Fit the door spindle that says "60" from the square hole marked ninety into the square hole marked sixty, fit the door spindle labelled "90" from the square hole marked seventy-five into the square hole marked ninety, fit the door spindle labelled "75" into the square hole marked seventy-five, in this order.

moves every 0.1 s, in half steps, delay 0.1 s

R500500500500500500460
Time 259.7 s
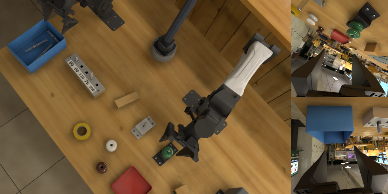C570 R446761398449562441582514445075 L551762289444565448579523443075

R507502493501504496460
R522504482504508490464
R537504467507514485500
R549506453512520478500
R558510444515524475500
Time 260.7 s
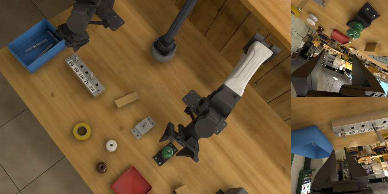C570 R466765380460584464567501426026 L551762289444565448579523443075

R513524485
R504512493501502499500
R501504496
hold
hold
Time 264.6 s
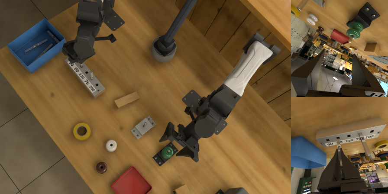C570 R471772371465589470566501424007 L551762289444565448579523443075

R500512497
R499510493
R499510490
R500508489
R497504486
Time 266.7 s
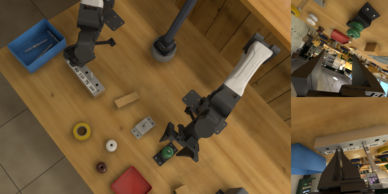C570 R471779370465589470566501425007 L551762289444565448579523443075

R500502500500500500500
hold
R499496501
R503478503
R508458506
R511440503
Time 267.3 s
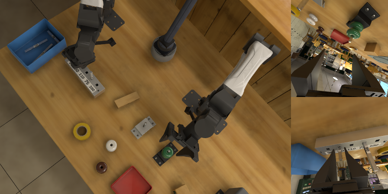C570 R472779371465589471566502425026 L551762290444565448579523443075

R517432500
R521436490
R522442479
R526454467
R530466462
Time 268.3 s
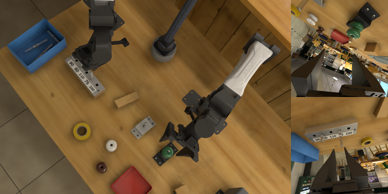C570 R483761361464589471565501424026 L551762289444565448579523443075

hold
hold
hold
R497518497
R492532494
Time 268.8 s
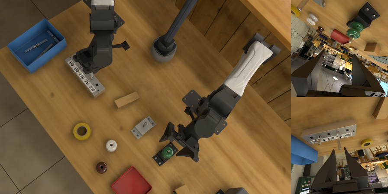C570 R483764360464589470565501424026 L551762290444565448579523443075

R490544493
R490544493500500500500
R492538494
R493532496
R494520497
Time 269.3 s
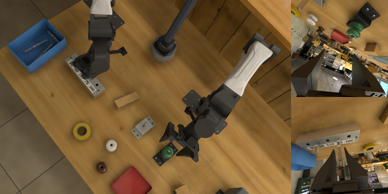C570 R481773358464589470565501424026 L551762289444565448579523443075

hold
hold
R500504500501498499474
hold
hold
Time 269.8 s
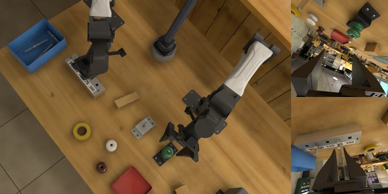C570 R480774358464589470566501424011 L551762289444565448579523443075

hold
R500504500
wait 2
R497484497
R497464497
R499446499500500500500
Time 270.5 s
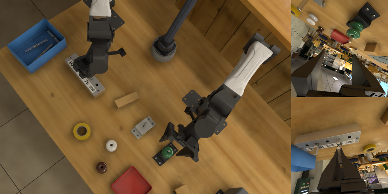C570 R480772358465589470566501425007 L551762289444565448579523443075

R499442504
R495448521
R492460541
R488476556
R485490565
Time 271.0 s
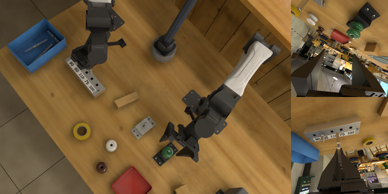C570 R479762363465589470566501425007 L551762289444565448579523443075

R480500566
R474502556
R465502539500500500500
R457502525
R456508509
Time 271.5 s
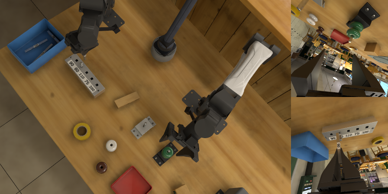C570 R473762375464589471565501424007 L551762290444565448579523443075

R460514502
R472518499
R483518497
R492516497
R496514499
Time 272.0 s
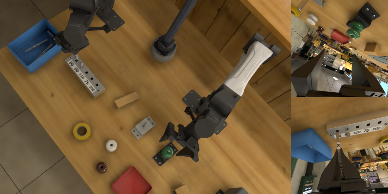C570 R466765376464589471565501424007 L551762289444565448579523443075

R499510499
hold
hold
R499510499496498499500
R499518496
R500514492
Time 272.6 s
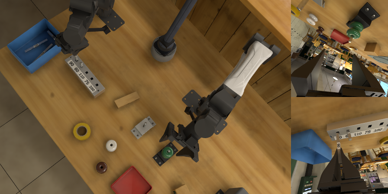C570 R465767376465589470566501425007 L551762290444565448579523443075

R502506487
R500502483
R500500480
R502504484
R500508489494500500500
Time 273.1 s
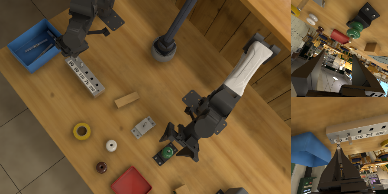C570 R466771376465589471566502425007 L551762289444565448579523443075

R500508489
hold
hold
hold
R500508494496500499500
R500516500
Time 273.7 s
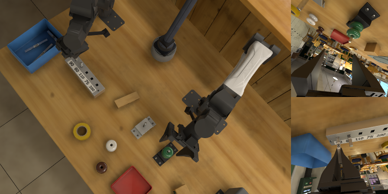C570 R466772376465589471566502425007 L551762289444565448579523443075

R503520500497500500500
R501514499
R500512500
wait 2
R501506499499500499519
R503502497500500500500
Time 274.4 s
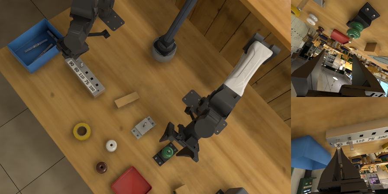C570 R465774376465589471566501425007 L551762289444565448579523443075

hold
R500498500
R503478503
R510454507500500500496
R513430510497502500500
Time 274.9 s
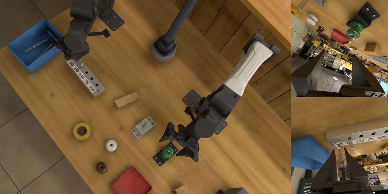C570 R466773377465589472566502425026 L551762289444565448579523443075

R511424512497506500500
R500442514501514499500
R487466518504524496500
R480480519503532494500
R474486522503538494500
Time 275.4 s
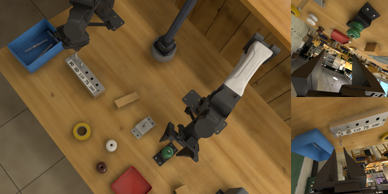C570 R466760380464590476557501418022 L551762290444565448579523443075

R471488522504542493500
R471492522504542493500
R473496521504542493500
R473498521504542493500
R473498521504542493500
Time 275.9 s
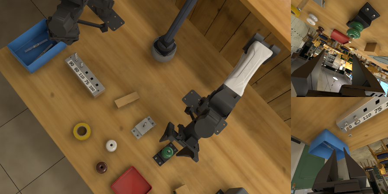C570 R460758385464593491526501403022 L551762289444565448579523443075

R473500521504540493500
R473500521504540493500
R473500521504542493500
R473500521504542493500
R474502519504540493500
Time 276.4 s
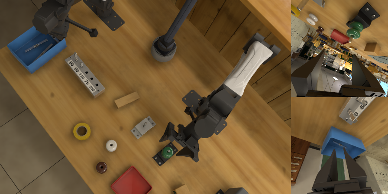C570 R453758390469595507491504400022 L551762289444565448579523443075

R476502518504540493500
R477502519503542492500
R474506519503542492500
R474510519503540492500
R474514519503540492500
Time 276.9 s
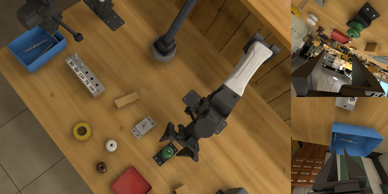C570 R447759395479596519458509410022 L551762289444565448579523443075

R474514519503540492500
R477514517504538493500
R481516512504532493492
R489524508501522496500
R493530507500514497500
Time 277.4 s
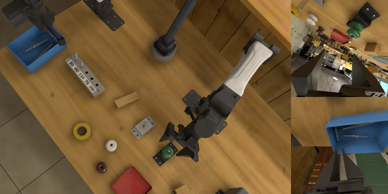C570 R442763399491596527434515426014 L551762290444565448579523443075

R499524504
hold
hold
hold
R503516503503502494500
R506530506509500492500
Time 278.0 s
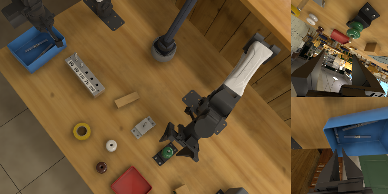C570 R441766400493596527431515429014 L551762289444565448579523443075

R507544507513500488500
R504550510516500488500
R504552510514502489500
R505550511513502490500
R506540509509500492500
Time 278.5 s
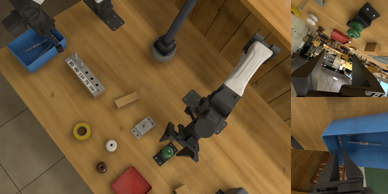C570 R442776402501593537433528431014 L551762289444565448579523443075

R506530506506498494500
R503518503
hold
hold
hold
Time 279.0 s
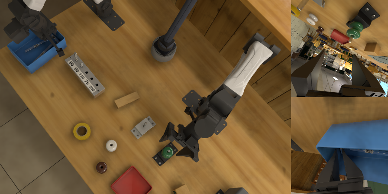C570 R443781403505591541435534432014 L551762289444565448579523443075

R499522504504500499500
R497536508506498500500
R500538506506498500500
R500524503
R499516501
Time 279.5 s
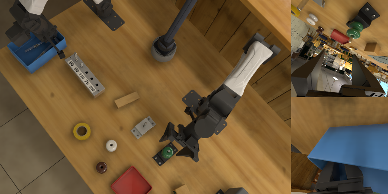C570 R443786404505590543435536433014 L551762289444565448579523443075

R499518501500500500486
hold
R501516501503500500500
hold
hold
hold
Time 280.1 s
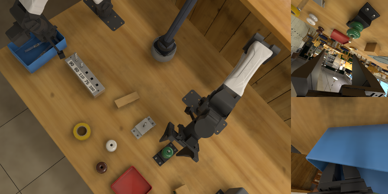C570 R443786404505590543435535433007 L551762289444565448579523443075

R497490500499502501500 L488496511501502499460
R496466496494502503500 L476490524504504499460
R493442490490502507500 L460482539506506500460
R489430486488500511500 L448478550506506500475
R488422487488500514500 L439476561507506499500
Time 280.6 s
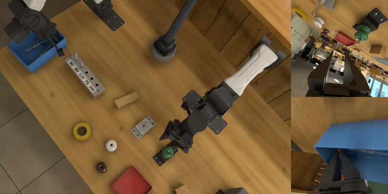C570 R443780403503592539434532432007 L546760295442566452577524441026

R490422490486500514500 L435476565509506497500
R499420484480502508500 L434476567509506497500
R510420476477502502500 L435478568510506496500
R522432471475504491500 L435478568510506496500
R532446467471506484500 L431476567509506497500
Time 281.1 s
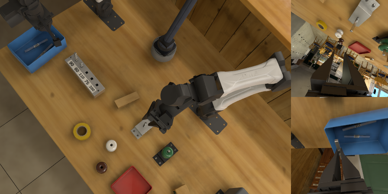C570 R442762398497597525431516429007 L529754311440570461573528438026

R539458463466506482500 L431474564509506497500
R540464458464506482500 L434472564509508497500
R542468457464506480500 L435472565509508497500
R546474458467504474500 L437476567509508497500
R549480461471504470500 L437478567509508497500
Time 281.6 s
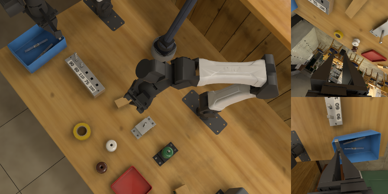C570 R451753388514599496429507429007 L512747328438573471569532435026

R547484460474504470500 L437476570509508497500
R545484460472504471500 L432474571509508497500
R542486460471506473500 L432476568509506497500
R540490458468506475500 L434478567509506497500
R542494457465506475500 L434478570510508496500
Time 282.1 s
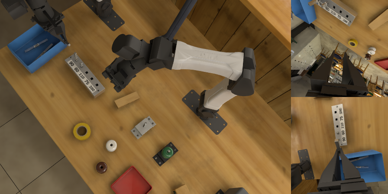C570 R461750378536589473429508430007 L495741344437575481565537433026

R542500457465506475500 L437478567510510496500
R540504455468506475500 L439480561509508497500
R538508458469504477500 L447494554509506497500
R533512462472504480500 L454510544506506497500
R526512472478504483500 L468526528
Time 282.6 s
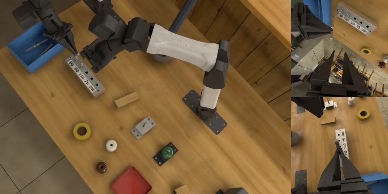C570 R471752368551570450427504432007 L480736359436577491560542432026

R520506481483502488500 L479528515
R512500489489502494500 L489518508
hold
hold
hold
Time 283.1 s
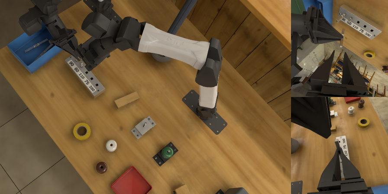C570 R474754364554562443426503433007 L476739361437577491560542432026

L494520506503504497500
L489534508501506496500
L487542510499508496500
L484540507499506496500
L486536505499506496500
L487532504500506497500
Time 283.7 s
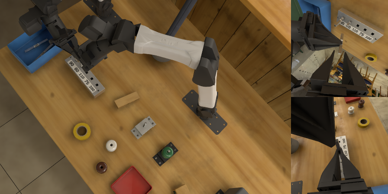C570 R474754364554562443426503433007 L474746362438578494558540429026

L490522501
hold
hold
L500506500499502499474
hold
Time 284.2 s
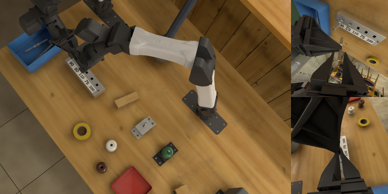C570 R474754364554562443426503433007 L472749363438579495557540428026

L497506497501500499500
hold
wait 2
R504496499499500499519
hold
hold
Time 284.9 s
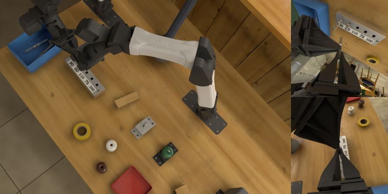C570 R474754364554562443426503433011 L472749363439579495557539427007

hold
R496492504
R486484514
R477476525500502500500
R467472535
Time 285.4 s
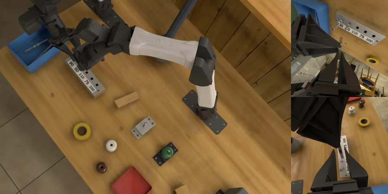C570 R473753366554562443426503433026 L472749363439579495557539427007

R464472546497502500500 L500508500497500497500
R462474556 L507510496493502493500
R465480562499502501500 L513514490486502488500
R465482562499504504500 L517514489479502484500
R469486555498506507500 L520518486475502480500
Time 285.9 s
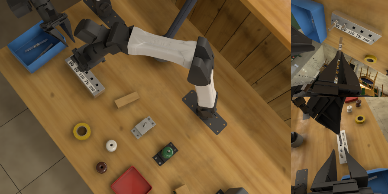C570 R464747377552561441424502435026 L474752362443582491558532425007

R477492542498508507500 L523520483472502480500
R487498529498508507500 L526526483472502480500
L521532488476502481500
L514538492483500486500
L507538496490500493500
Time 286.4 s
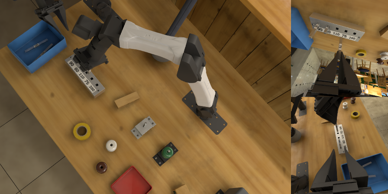C570 R459745386545563437420497439026 L480758358457586473561505421007

L501530499
hold
hold
hold
L499510501496500501500
